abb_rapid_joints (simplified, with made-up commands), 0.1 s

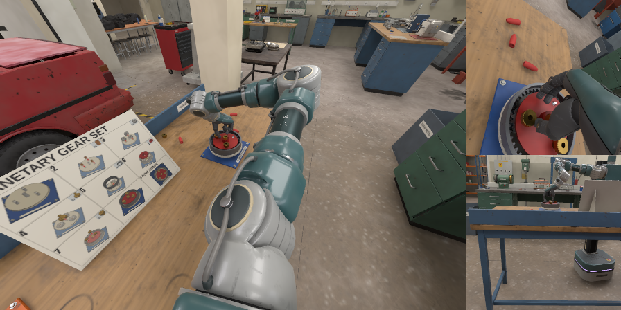R joints 57 109 -76 101 64 -89 120, 239 -656 929, 0 0 -100, -54 -84 0, 31, tips 10 26 123, 24 72 126, 7 72 125, -10 40 66, -21 39 60. Torso joints 671. Base. Head -78 46. Camera 65 -85 1393, 14 -68 -72, -98 -21 0
MoveAbsJ [57.2,109.2,-75.8,100.9,63.9,-88.7,120.3], v10, fine, tool0;
g_MoveTo 31.2;
Set_thumb [9.7,25.5,123.4];
Set_index [24.2,71.9,125.9];
Set_middle [6.6,71.6,125.2];
Set_ring [-10.0,39.9,66.4];
Set_little [-21.1,39.5,59.5];
Set_torso [670.7];
Set_base [0.0,0.0,0.0];
Set_head [-78.1,45.7];

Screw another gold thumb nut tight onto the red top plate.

MoveAbsJ [57.1,107.1,-74.6,99.4,63.6,-89.8,120.4], v100, fine, tool0;
g_MoveTo 37.8;
Set_thumb [15.1,18.7,124.4];
Set_index [24.2,72.7,125.2];
Set_middle [6.6,71.6,125.1];
Set_ring [-10.0,40.3,66.0];
Set_little [-20.8,39.5,59.6];
Set_base [0.0,0.2,0.0];
